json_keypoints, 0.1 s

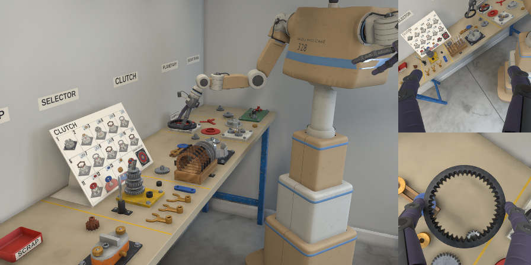R 496 -466 967, 47 -14 -87, -30 -95 0, 120, tips 0 -69 147, 0 68 147. L 243 386 1343, 36 -77 -53, -92 -21 -32, 126, tips 0 75 146, 0 -74 147. Base. Camera 1217 1148 1511, -43 -84 -32, -89 46 0
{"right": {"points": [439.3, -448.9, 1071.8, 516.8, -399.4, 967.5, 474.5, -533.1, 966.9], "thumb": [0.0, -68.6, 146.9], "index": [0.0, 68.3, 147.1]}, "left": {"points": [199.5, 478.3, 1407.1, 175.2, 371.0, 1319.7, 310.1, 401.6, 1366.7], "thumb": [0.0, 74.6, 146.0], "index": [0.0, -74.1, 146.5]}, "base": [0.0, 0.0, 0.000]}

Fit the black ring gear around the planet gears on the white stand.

{"right": {"points": [441.8, -448.4, 1072.3, 517.1, -406.1, 968.1, 479.4, -525.4, 967.5], "thumb": [0.0, -33.3, 149.9], "index": [0.0, 13.7, 146.6]}, "left": {"points": [203.3, 478.6, 1406.5, 178.7, 371.5, 1319.0, 313.7, 402.0, 1365.6]}, "base": [-39.4, 13.0, 0.000]}
